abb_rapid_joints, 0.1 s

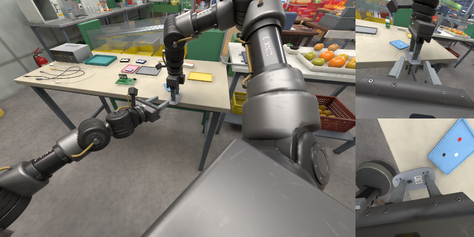R joints -46 138 34 100 -61 27 107, 519 -422 16, 1 0 -100, 53 -85 0, 50. L joints 73 -5 -84 89 -13 -21 -105, 488 -312 54, 24 -95 -20, -97 -24 0, 50. Torso joints 506. Camera 108 -55 405, 51 -48 -71, -68 -73 0
T_ROB_R: MoveAbsJ [-45.9,137.9,33.6,99.6,-61.5,26.6,106.8], vmax, fine, tool0;
T_ROB_R: g_MoveTo 49.7;
T_ROB_L: MoveAbsJ [72.6,-5.3,-83.9,89.0,-13.2,-20.8,-104.7], vmax, fine, tool0;
T_ROB_L: g_MoveTo 49.7;
Set_torso [506.5];

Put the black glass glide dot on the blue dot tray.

T_ROB_R: MoveAbsJ [-44.9,136.8,31.7,100.9,-60.5,26.0,98.4], vmax, fine, tool0;
T_ROB_L: MoveAbsJ [72.6,-5.5,-83.9,88.7,-13.3,-20.7,-104.7], vmax, fine, tool0;
